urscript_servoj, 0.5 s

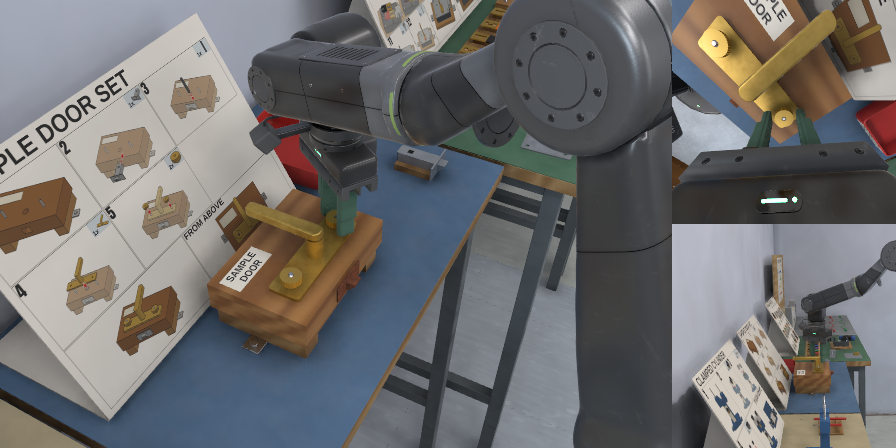R joints -20 34 76 0 70 102, 572 119 94, 0 0 -100, 99 14 0, 33. Torso joints 378. Base. Camera -51 343 688, 69 -25 -68, -34 -94 0
servoj([-0.3527, 0.5863, 1.3233, -0.0002, 1.2278, 1.7785])
rq_move(178)
set_torso([0.378])
set_base([0.000, 0.000, 0.0000])

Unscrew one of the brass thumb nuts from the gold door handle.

servoj([-0.3573, 0.5874, 1.3254, -0.0076, 1.2262, 2.8713])
